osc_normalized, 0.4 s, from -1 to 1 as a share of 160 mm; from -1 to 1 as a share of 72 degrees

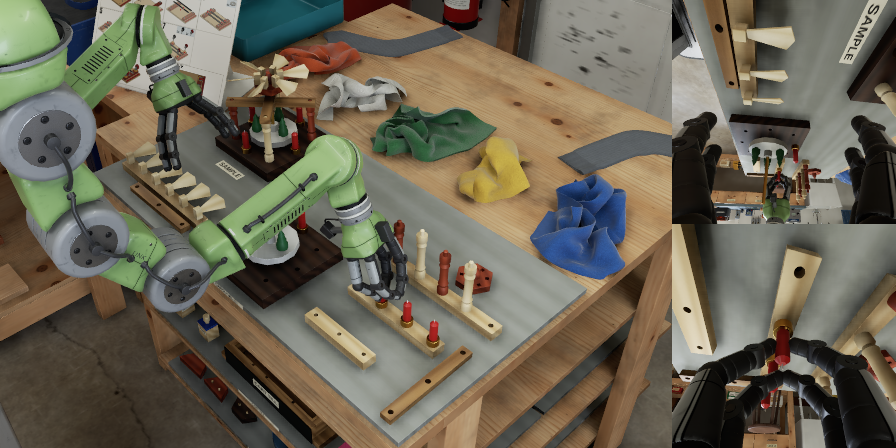R 526 -343 932, 10 -41 -91, 97 23 0, 8, tips 18 -13 146, 18 11 146, -18 4 146, -18 -6 145. L 492 140 1008, 4 -50 -87, 100 9 0, 126, tips 18 74 147, 18 -74 147, -18 -74 147, -18 74 147. Base. Camera -177 -999 1885, 51 57 -64, 73 -68 -2

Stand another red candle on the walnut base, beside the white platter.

[0.001, 0.004, 0.067, 0.000, 0.000, 0.000, 1.00, 0.000, 0.021, -0.016, 0.000, -0.026, -0.023, 0.000, -0.025, -0.025, 0.000, 0.026, -0.024, 0.000, 0.000, 0.000, 0.000, 0.000, 0.000, -1.00, 0.000, 0.000, 0.000, 0.000, 0.000, 0.000, 0.000, 0.000, 0.000, 0.000, 0.000, 0.000, 0.000, 0.000, 0.000]
